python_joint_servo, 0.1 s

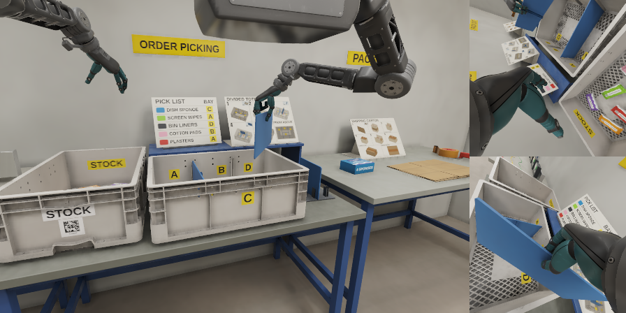R joints -1 46 -22 127 51 -64 -19, 394 -169 397, 6 -3 -100, 53 85 1, 5, tips 15 35 124, 23 51 124, 6 59 125, -10 43 55. L joints -18 75 16 111 90 -57 -90, 500 444 525, 58 26 -77, -8 96 26, 96, tips 15 12 123, 21 -106 124, 4 -106 125, -13 -107 122. Torso joints 628. Base. Camera -553 257 497, 92 -29 -25, -30 -95 1
right.servo_j([-0.021, 0.808, -0.389, 2.224, 0.881, -1.117, -0.332])
right.gripper.move(0.005)
right.move_thumb(0.015, 0.035, 0.124)
right.move_index(0.023, 0.051, 0.124)
right.move_middle(0.006, 0.059, 0.125)
right.move_ring(-0.010, 0.043, 0.055)
left.servo_j([-0.306, 1.302, 0.281, 1.941, 1.579, -0.989, -1.573])
left.gripper.move(0.096)
left.move_thumb(0.015, 0.012, 0.123)
left.move_index(0.021, -0.106, 0.124)
left.move_middle(0.004, -0.106, 0.125)
left.move_ring(-0.013, -0.107, 0.122)
torso.move(0.628)
base.move(0.000, 0.000, 0.000)

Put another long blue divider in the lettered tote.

right.servo_j([0.071, 0.787, -0.468, 2.186, 0.971, -1.152, -0.472])
right.gripper.move(0.000)
right.move_thumb(0.014, 0.047, 0.120)
right.move_index(0.022, 0.047, 0.122)
right.move_middle(0.006, 0.050, 0.121)
left.servo_j([-0.305, 1.302, 0.280, 1.940, 1.581, -0.989, -1.574])
